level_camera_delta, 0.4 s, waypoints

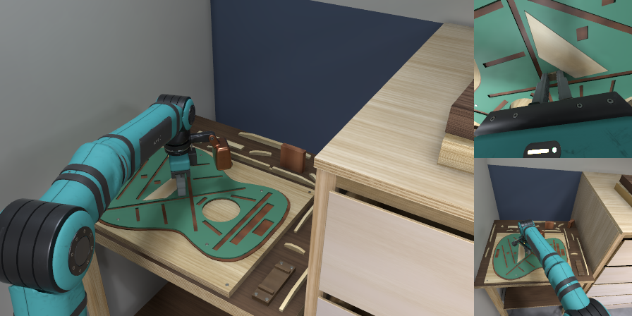R -157 808 1063, 0 100 0, -19 0 98, 17. Camera 822, -1 56 83, 100 2 0

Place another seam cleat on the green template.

R502489501500500500513
